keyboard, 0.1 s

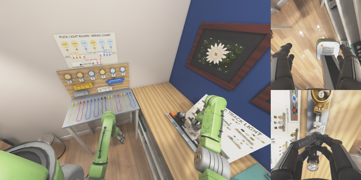R 454 627 360, 0 100 0, -88 0 -48, 0, tips 19 -4 145, 18 5 145, -18 5 145, -18 -4 145. L -161 716 316, 0 100 0, 98 0 -22, 126, tips 18 74 147, 18 -74 147, -18 -74 147, -18 74 147. Base. Camera 794, 0 62 79, 100 0 0

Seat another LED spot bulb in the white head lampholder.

-
